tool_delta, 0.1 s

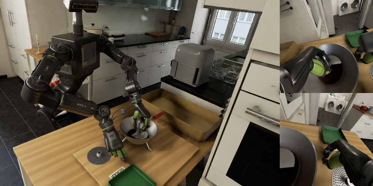R -13 673 660, 33 94 9, 35 -4 -93, 10, tips 16 35 123, 24 59 125, 6 61 125, -10 41 60, -21 40 54. L 59 614 789, -15 92 -35, -88 3 47, 21, tips 15 -28 125, 24 -62 125, 6 -65 126, -10 -40 66, -21 -39 59. Base. Camera 1527, 5 45 89, 99 -10 0

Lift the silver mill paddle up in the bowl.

R500500500500500500490t500502500i500498500m500498500r500501498l500501499 L500500500500500500484t501485495i499508498m500507497r500500497l500500498 B500500500
